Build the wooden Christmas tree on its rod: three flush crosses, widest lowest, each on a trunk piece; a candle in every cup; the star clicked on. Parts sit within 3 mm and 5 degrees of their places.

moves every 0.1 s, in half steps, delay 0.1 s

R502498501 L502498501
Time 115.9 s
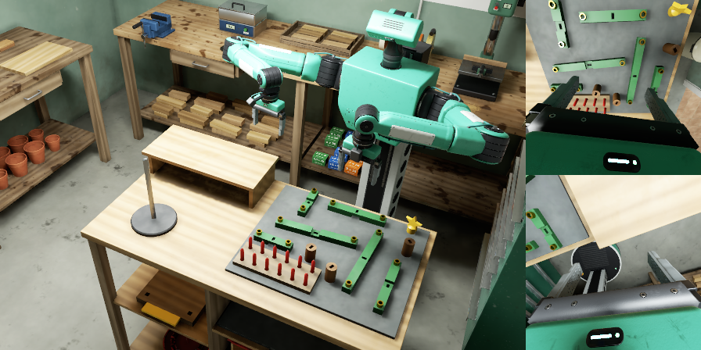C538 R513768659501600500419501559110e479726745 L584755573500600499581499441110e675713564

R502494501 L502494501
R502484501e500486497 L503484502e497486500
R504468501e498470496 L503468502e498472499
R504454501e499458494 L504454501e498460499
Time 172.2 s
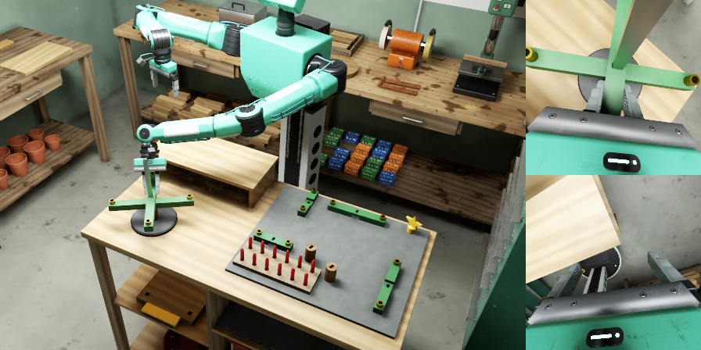C538 R411753701501600500423501563110e381710788 L408803600507581442401500488029e497740631

L510522500501496498500
L510514500
hold
hold
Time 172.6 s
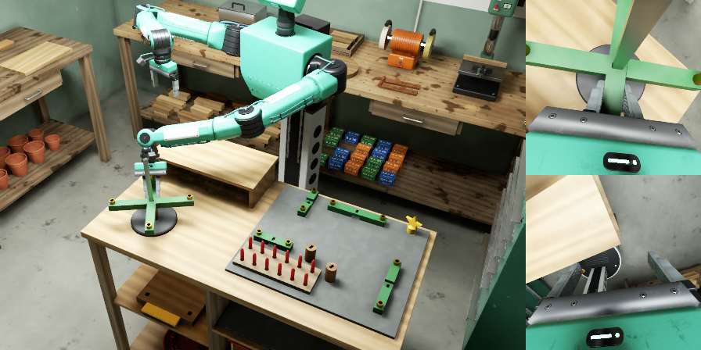C538 R411752701501600500423501563110e381710788 L408806600507581442401500488029e496741632

L510504500498498499500
L510504500494498498500
L510504498493498499500
L510504498493496499500
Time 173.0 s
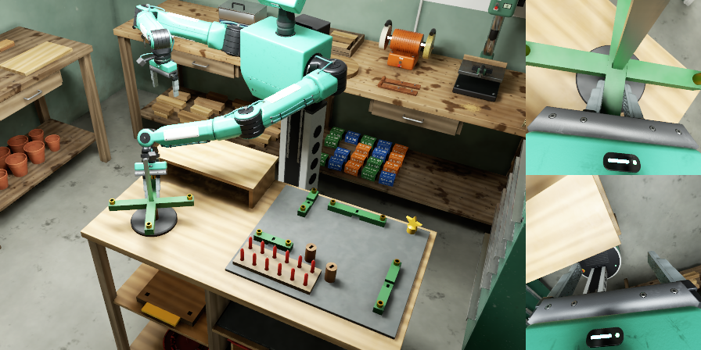C538 R411753701501600500423501563110e381711788 L408806600507579439401500488029e496741633

L510504498491496498500
L510504498491498498500
L510504498491498498500
L510504498490498497500
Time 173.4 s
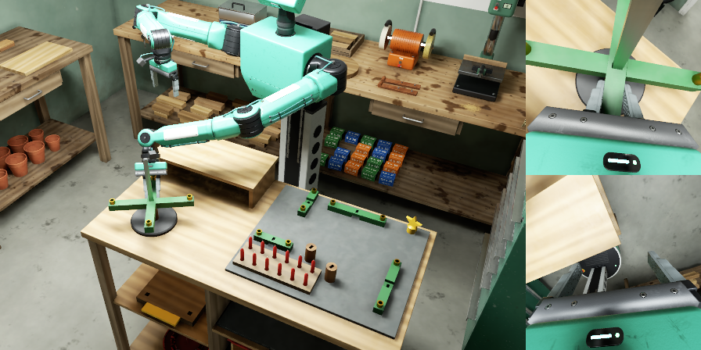C538 R411753701501600500423501563110e381710788 L408806600508575435401500488029e495742634

L510504498488498498500
L510504498488498498500
L510506498490498497500
L510506498491498498500
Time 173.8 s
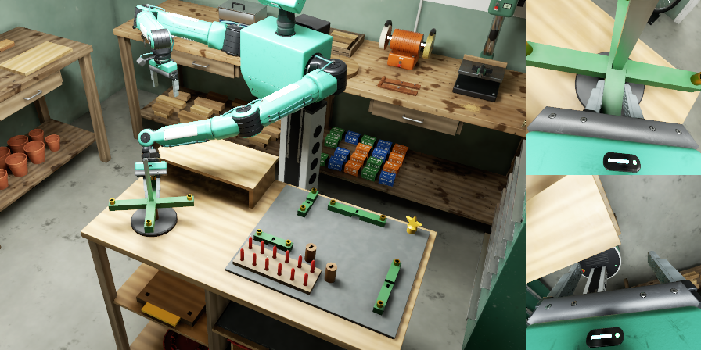C538 R411752701501600500423501563110e381710788 L408806600508570429401500488030e494742636

L511508499
L511510499496498499500
L510512500
L510512500498500499500
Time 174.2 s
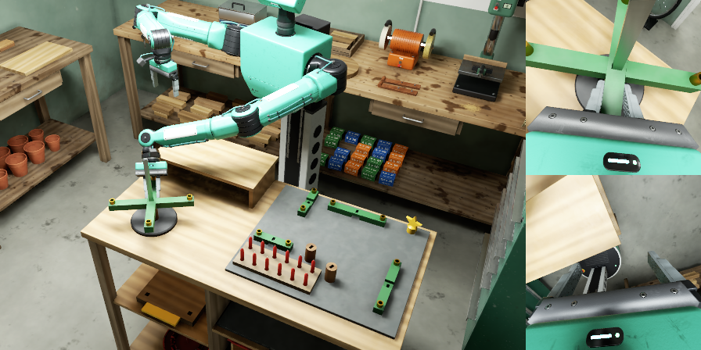C538 R411752701501600500423501563110e381710788 L408806600508568427401500488029e494742636

L508512499
L507512498
L508512496
L509514495501498498500
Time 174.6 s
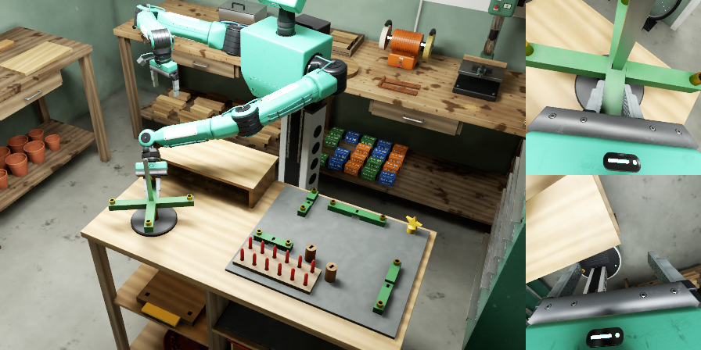C538 R411752701501600500423501563110e381711788 L408806600508568427401500488029e493742636

hold
L511514496
L512514497500500500500
L513516500500502500500
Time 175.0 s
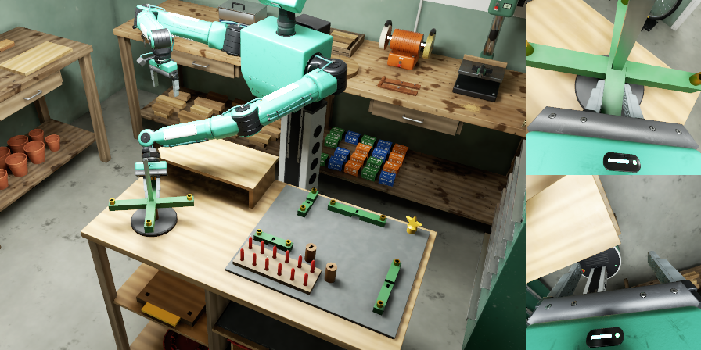C538 R411753701501600500423501563110e381711788 L408806600508568427401499489029e494742636

L511518499501500498500
L510522498501498498500
L510524498
L510524498501498498500
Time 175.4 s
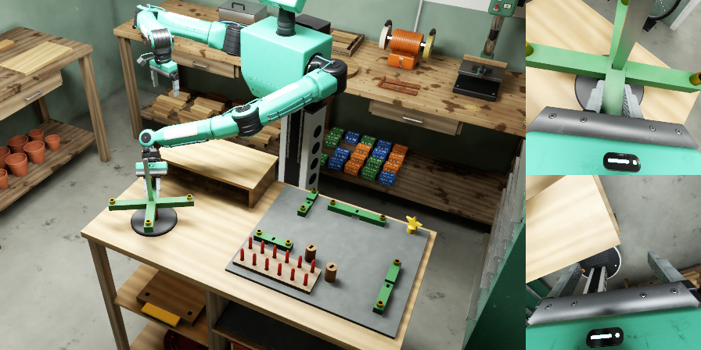C538 R411752701501600500423501563110e381710788 L408806600508567427401499489029e494743636

hold
hold
L510518498506498499500
L510512500508498499500
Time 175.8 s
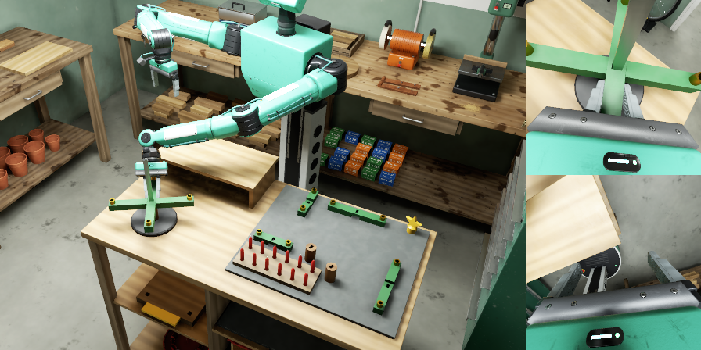C538 R411752701501600500423501563110e381711788 L408806600508568427401499488029e493743636

L510506500508500499500
L510500500508500499500
L509496502510498500500
L509492502
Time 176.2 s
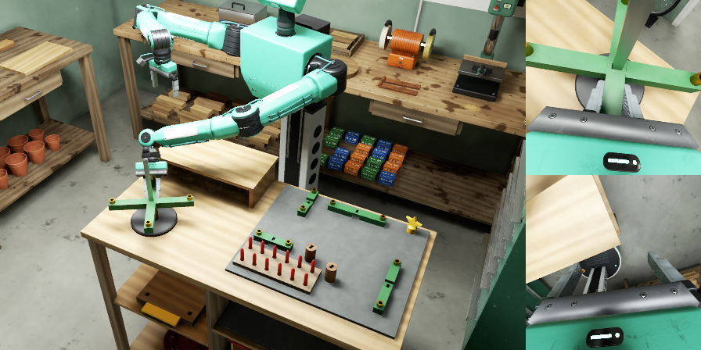C538 R411753701501600500423501563110e381711788 L408806600508572431401500489029e495742634

L510494503503494500500
L510496503500492500500
L509498505500498500500
L509498505500504500500
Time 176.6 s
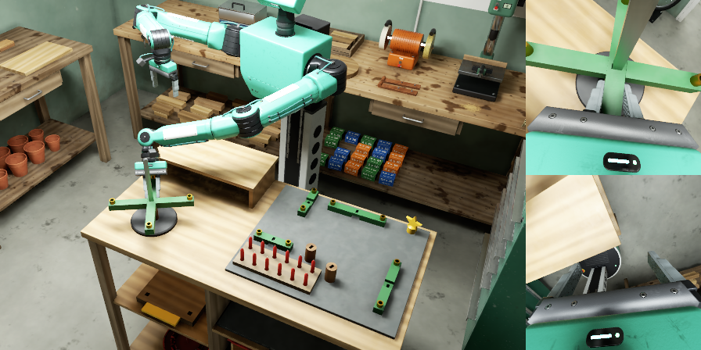C538 R410753701501600500423501563110e381710788 L408806600508573432401500488029e495741634

L507498503500504500500
L506498502
L506498499501494498500
L507498498500490500500
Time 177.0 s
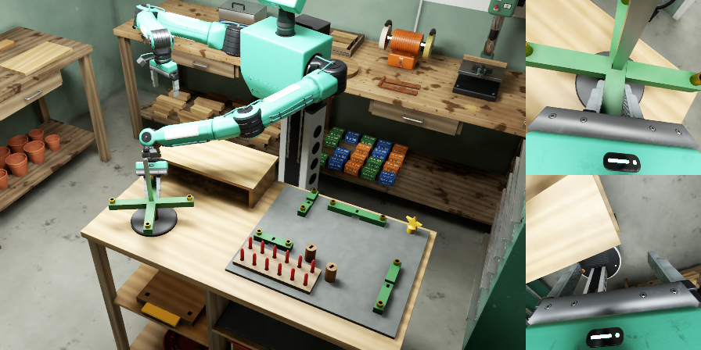C538 R411752701501600500422501563110e381710788 L408806600507573432400500490029e495741634

L510500498
L511500499500498500500
L514500501501502498500
L515500504501504498500
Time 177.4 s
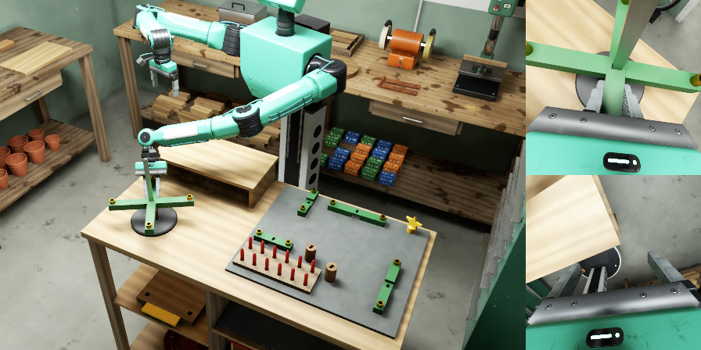C538 R411753701501600500423501563110e381710788 L408806600507573432401500489029e495741633

L510508503
L507514501500492500500
hold
hold
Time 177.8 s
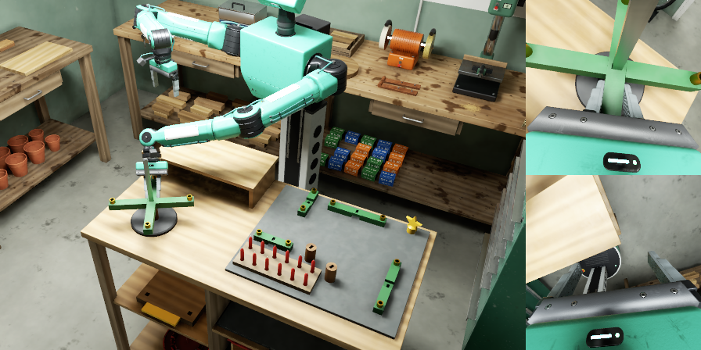C538 R411752701501600500423501563110e381710788 L408806600507572431401500489029e495742634

hold
hold
L509504502
L509496502
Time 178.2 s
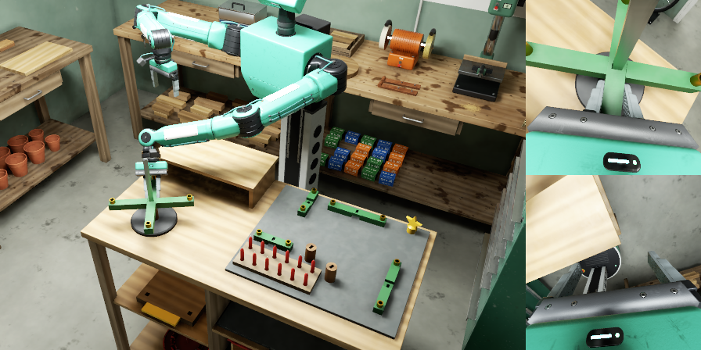C538 R411753701501600500423501563110e381711788 L408806600507572431401500489029e495742634

L510496503503492500500
L512498504501488498500
L511500506500498500500
L511500506500508500500
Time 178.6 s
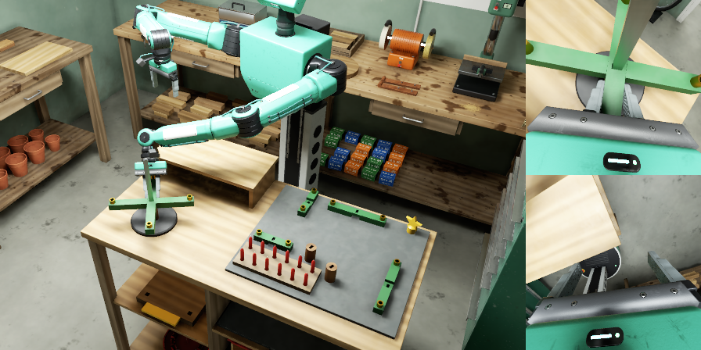C538 R410753701501600500423501563110e381711788 L408806600508572432401500488029e495742634

L507500503501508498500
L504500501
L504500498501492498500
L504500495500484500500
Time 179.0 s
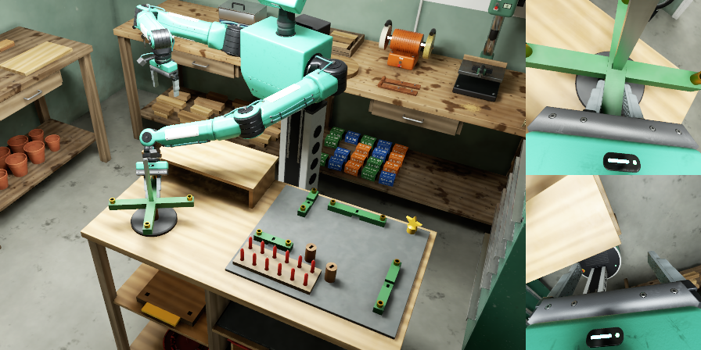C538 R411752701501600500423501563110e381711788 L408806600507573432401500490029e495742634

L508502496
L513502500500500500500
L516502503500510500500
L516502505501512498500
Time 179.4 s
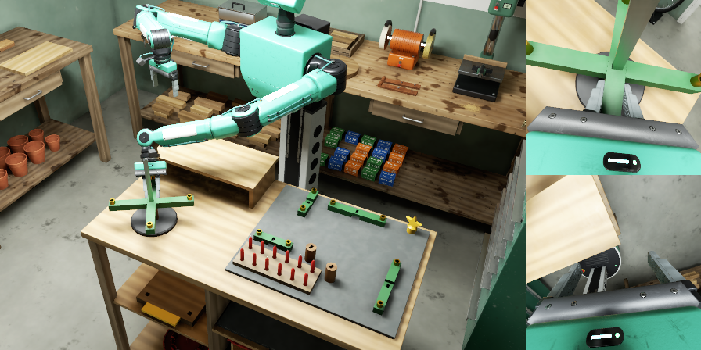C538 R410753701501600500423501563110e381710788 L408806600508572431401500488029e496741633

L513504506
L510508503501494498500
L507510503501490498500
L506512502503490500500
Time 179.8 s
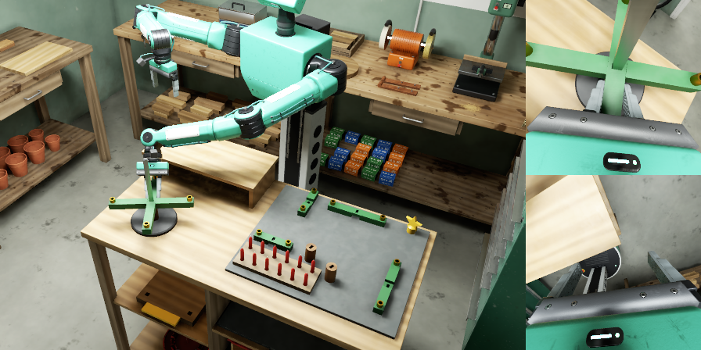C538 R411752701501600500423501563110e381710788 L409806600506572431400500491029e496741633

L507514501
hold
hold
L509506502
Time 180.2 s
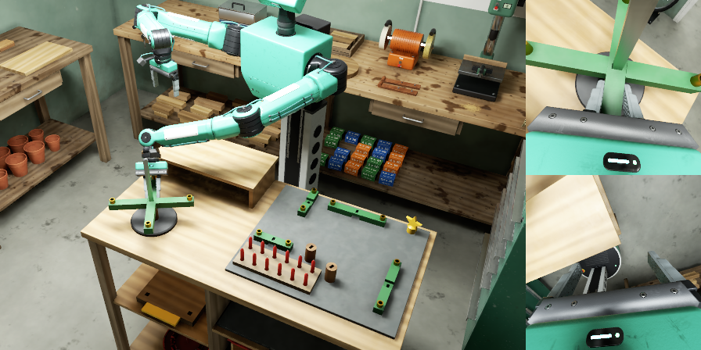C538 R411752701501600500423501563110e381711788 L408806600507572431401500489029e495742634

L509500502
L509498502
hold
hold
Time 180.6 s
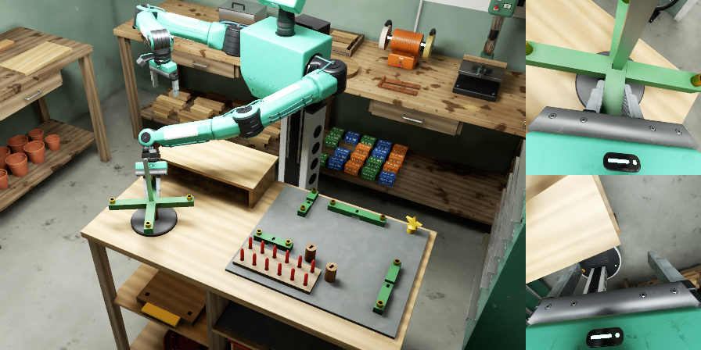C538 R411753701501600500423501563110e381711788 L408806600507573432401500489029e495741634

L509500502501498498530
hold
L506498499500498500500
hold
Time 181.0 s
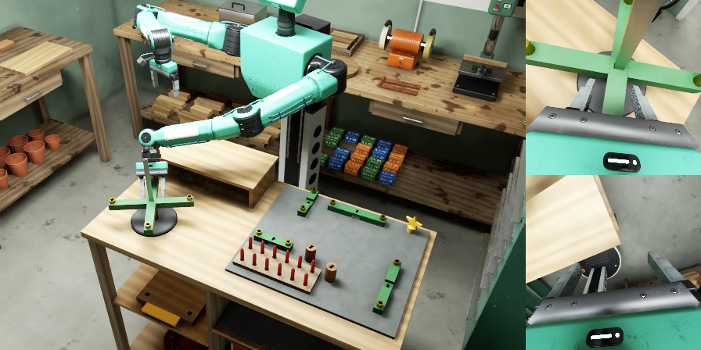C538 R411752701501600500422501563110e381710788 L409806600508573432401500488059e495742634

L502488510
L500470528
L498452537
L500442538
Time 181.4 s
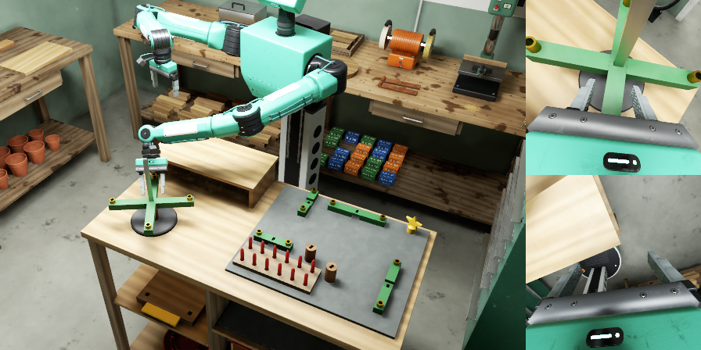C538 R411752701501600500423501563110e381711788 L408799606508573432401500488059e495738634

L519448521500502500500
L552462490500506500500
L579480466500512500500
L597494455498514499500
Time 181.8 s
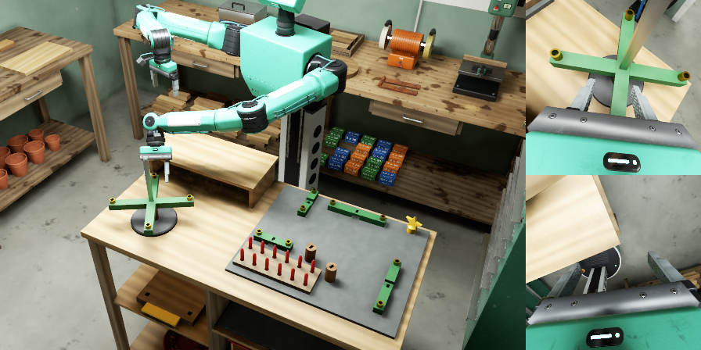C538 R411753701501600500423501563110e381710788 L420792603503572431400500495059e504732622

L602500453497514500500
L599502456497514500500
L599502456498514499500
L599502456498514499500
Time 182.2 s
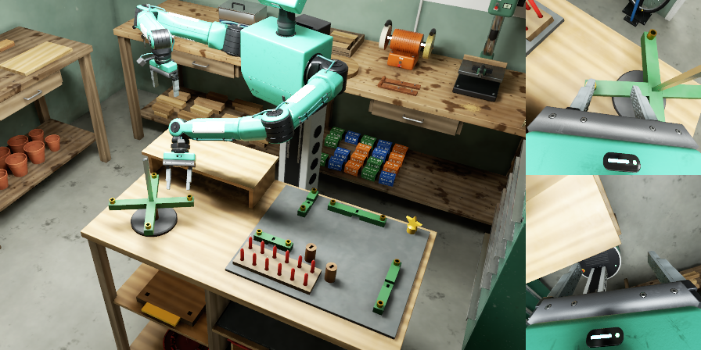C538 R411752701501600500423501563110e381711789 L438793595497571430400500505059e525728605

L600502455497514500500e604486450
L600502455497514500500e605484458
L600502455498514499500e607486465
L599502456498514499500e609490472
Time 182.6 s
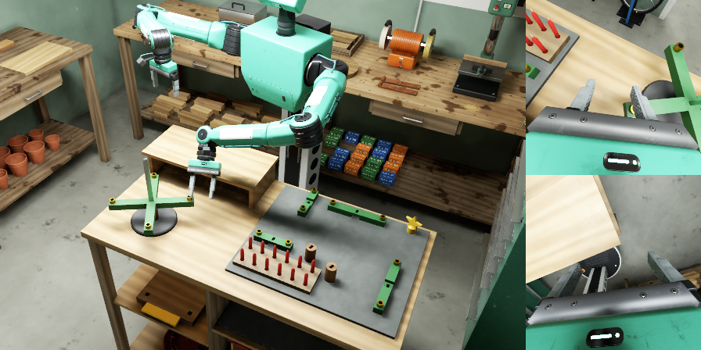C538 R411753701501600500423501563110e381711789 L459793585489570429401500516059e549725596

L599500456497514500500e614490479
L599500456497514500500e619494485
L597500455499514502500e620496494
L596502457499514502500e618498503
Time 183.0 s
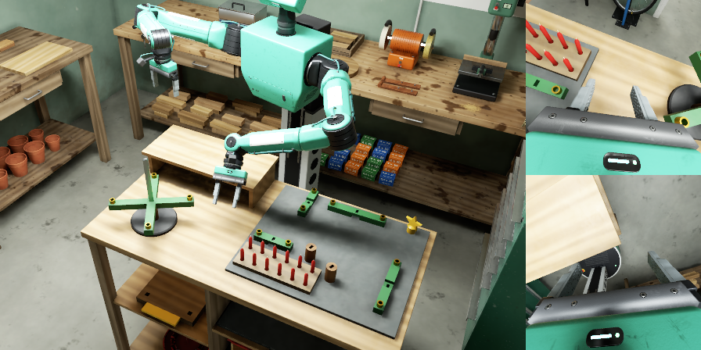C538 R411752701501600500423501563110e381710789 L480793575480568430404500527059e576723592

L598502458497514500500e619498511
L598500458497514500500e616500518
L595500458497514500500e618500525
L597500459499514502500e616500534
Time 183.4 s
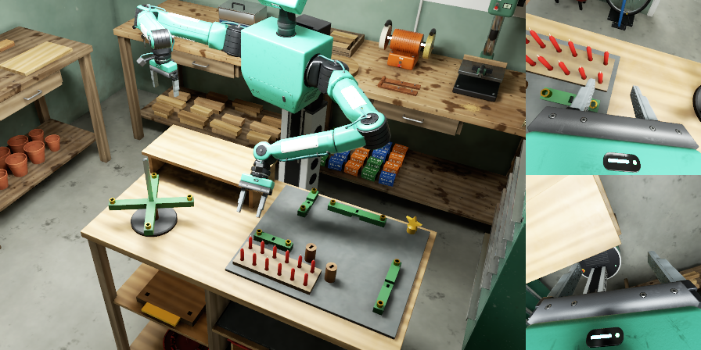C538 R411752701501600500423501563110e381710789 L501794565473567431407500537059e602722596

L598502458499514502500
L596500457496516502500
L597502459497516500500
L597500459499514502500
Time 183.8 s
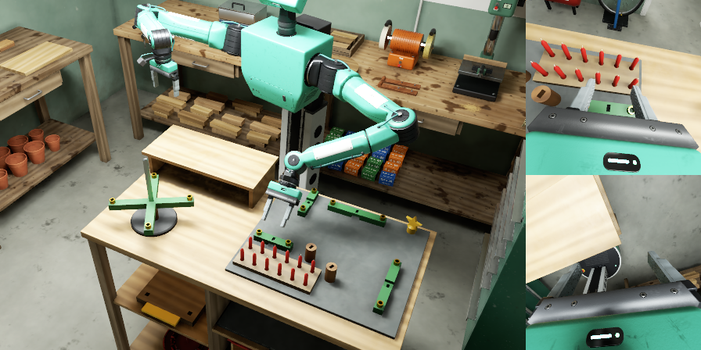C538 R411752701501600500423501563110e381710789 L525795555463566434413500549059e627725607

L595498458498514503500
L596498457496514502500
L587508462497514500500
L571526469499510502500
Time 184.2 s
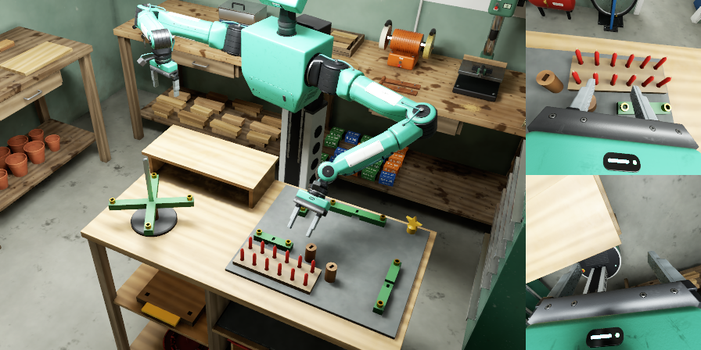C538 R411752701501600500423501563110e381710789 L543796547457564437418500557059e644728620

L546540481499506502500
L521546493
L504536501
L499516504500500500500
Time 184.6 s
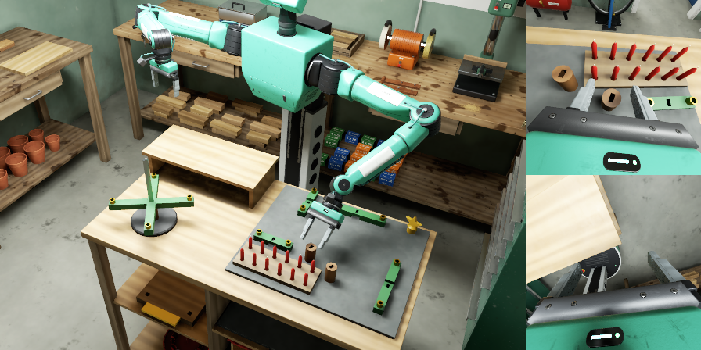C538 R411752700501600500423501563110e381710788 L549806544454564438419500559059e645729621

hold
L500496503
hold
hold
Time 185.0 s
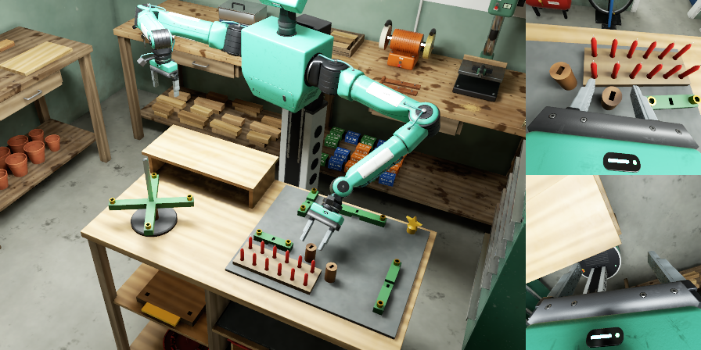C538 R411752700501600500423501563110e381710788 L549806544454564438419500559059e645729621

hold
L496498502
hold
hold
L499500502
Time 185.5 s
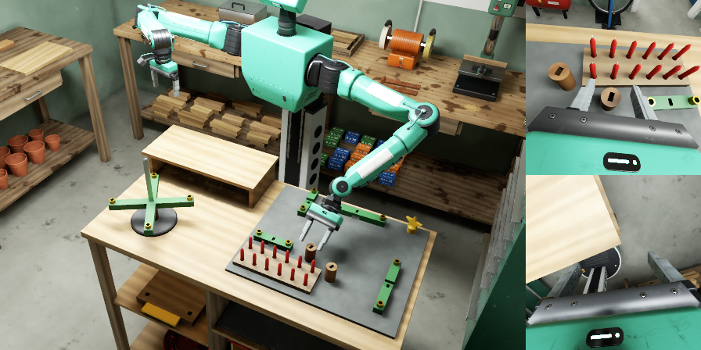C538 R411752701501600500423501563110e381710788 L548806544454564438419500559059e645729621

L499516502
L499532502
L500540500
L498540499
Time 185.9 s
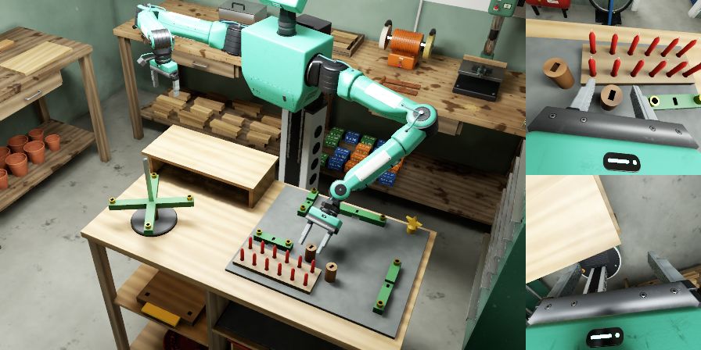C538 R411752701501600500423501563110e381710788 L548812544454564438419500559059e642730618

L500532500
L500524503e489516494
L500512503e496516499
Le498508499
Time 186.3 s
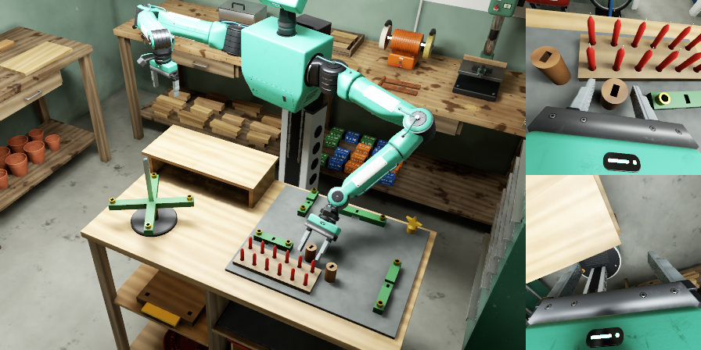C538 R411752700501600500423501563110e381711788 L548818543454564438419500559059e641732617

hold
hold
L500496503500500500460
L500498503500500500460
L500498503500500500460
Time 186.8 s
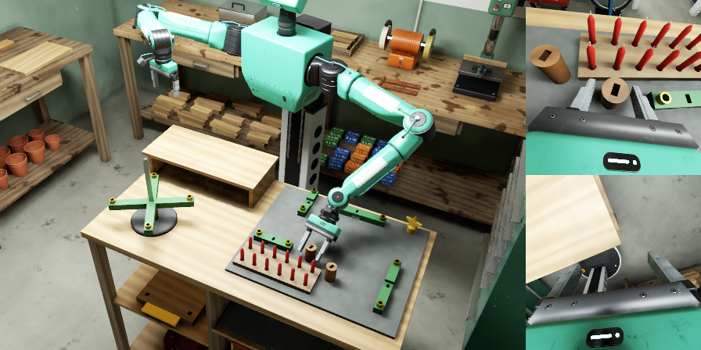C538 R411752701501600500423501563110e381711788 L548818543454564438419500559059e641732617

hold
hold
hold
L500498503500500500460
L500498503500500500490
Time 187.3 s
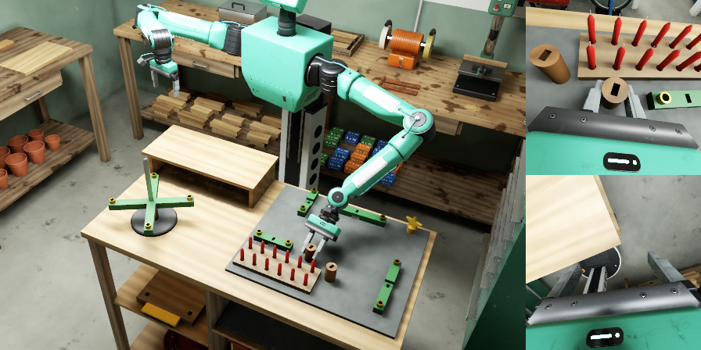C538 R411752701501600500423501563110e381711788 L548818543454564438419500559034e641732617

L500492503500500500490
L500468503500500500490
L502440501
L502412501
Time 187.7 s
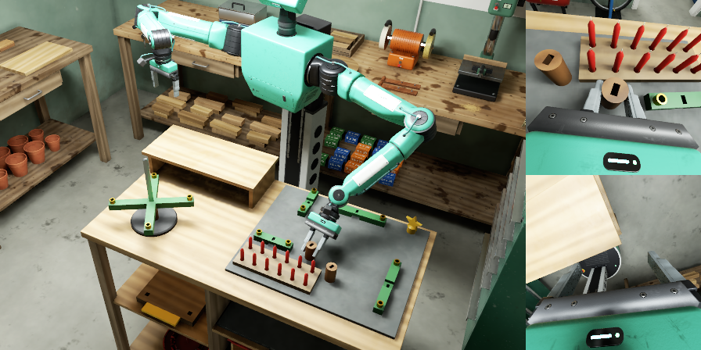C538 R411752700501600500423501563110e381711788 L548809543455564438419500559034e643731619

L498396503
L492390507497502500500
L483392509
L465398515500504500500
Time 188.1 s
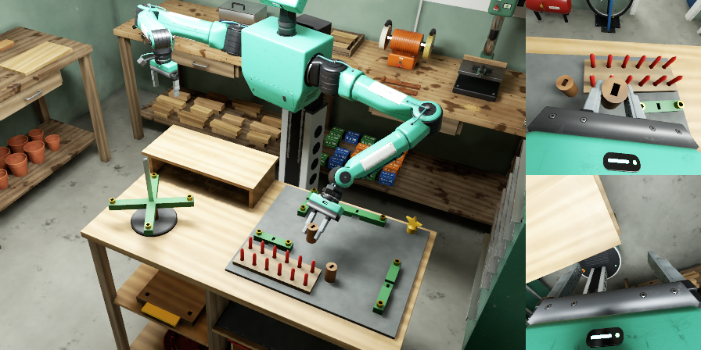C538 R411752701501600500423501563110e381711788 L545786545454564438420500560034e648728624

L448408523500506500500
L428424535500510500500
L415442542500512500500
Re500502497 L405458545500512500500e451486453
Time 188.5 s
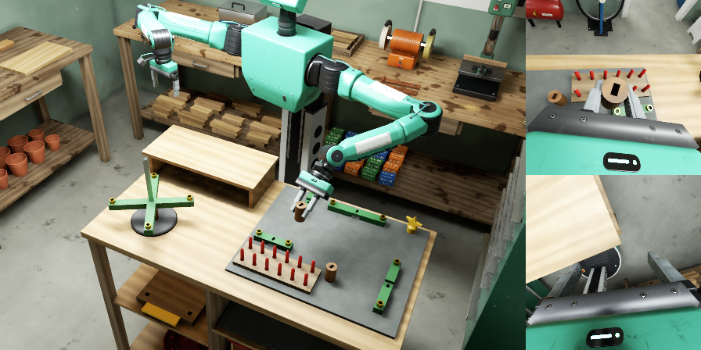C538 R411752701501600500423501563110e381711788 L529771552449564442425500566034e644727620

L400470548500512500500
L397474548499512502500
L399478550500514500500
L402476549500514500500
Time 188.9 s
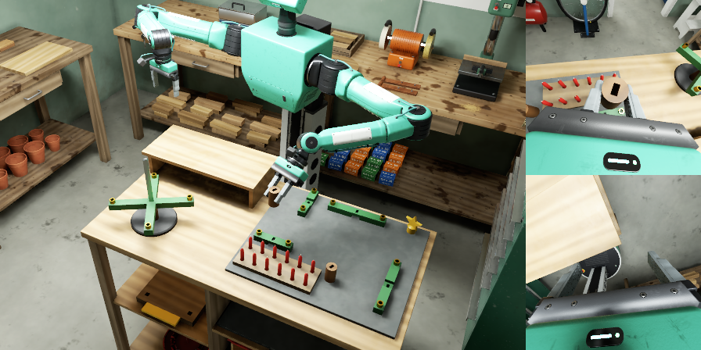C538 R411752700501600500423501563110e381711788 L506766562444564447431500573034e630724609

L402476549500512500500e424482454
L400476548499512502500e414476457
L400474548499514502500
L400476548500514500500
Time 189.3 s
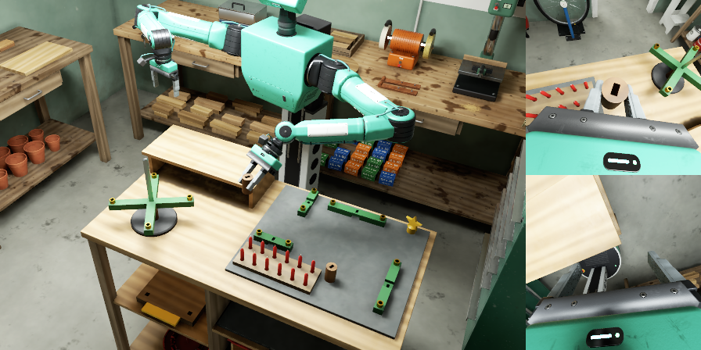C538 R411752701501600500423501563110e381711788 L484761572439564453439500579034e613720600

L402476549500512500500
L402476549500512500500e403482474
L402476549500512500500e404478479
L402474549500514503500e402482485
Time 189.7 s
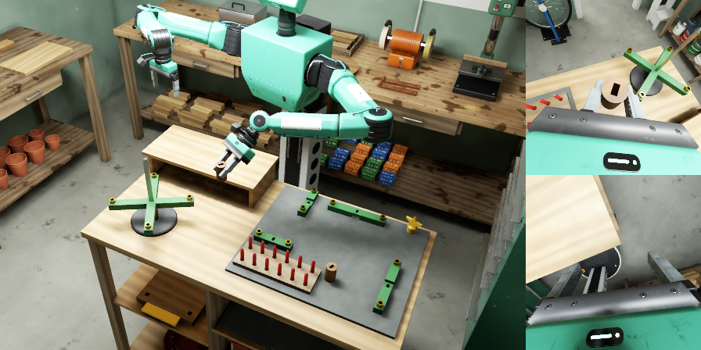C538 R411752701501600500423501563110e381711788 L462757582435564459446500584034e593716594

L402476549499514502500e403488489
L402476549500512500500e398484496
L402476549500512500500e399484501
L402474549499512502500e404490505
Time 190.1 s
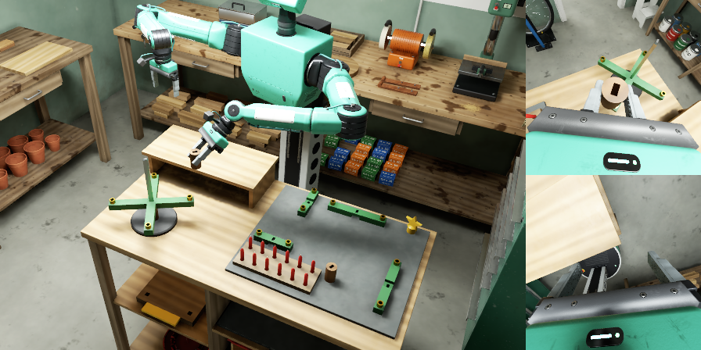C538 R411753701501600500423501563110e381711789 L440752593432564465455500589034e571713593

L403474548499514502500e404490511
L403476548500514500500e402488517
L406474547502512501500e403488522
L406474547500512503500e408490526
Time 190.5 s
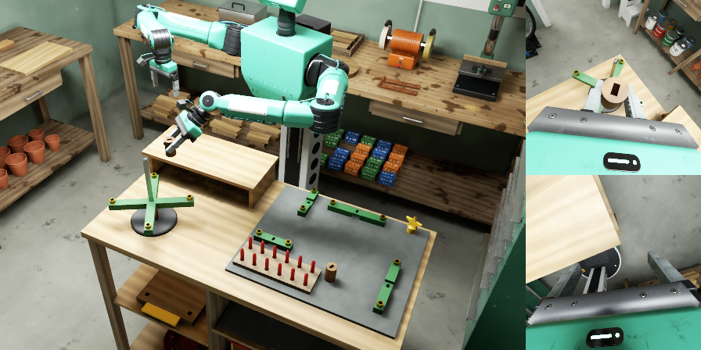C538 R411753701501600500423501563110e381711789 L418747603429564472463500593034e550710597

L411478544499512502500
L430482536499510502500
L452486525499506502500
L477490512
